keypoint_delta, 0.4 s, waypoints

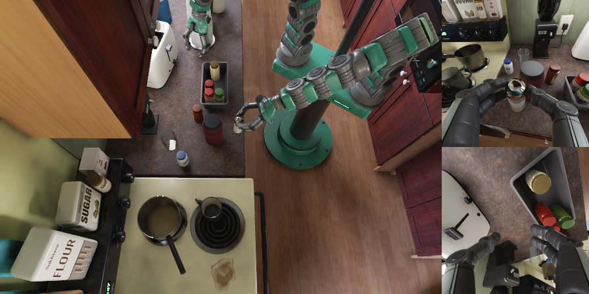R -138 935 895, -19 93 -31, 84 -1 -55, 49, tips 0 -34 145, 12 32 147, -12 33 147. L 48 931 532, -85 50 -16, -11 13 99, 28, tips 0 24 145, 12 -21 146, -12 -21 146. Camera 1140, -2 91 41, 100 3 0

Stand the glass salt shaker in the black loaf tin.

R500500500496500503504500498t500500500i500500500m500501500 L481497597502499497495503526t500487496i500510497m500509497
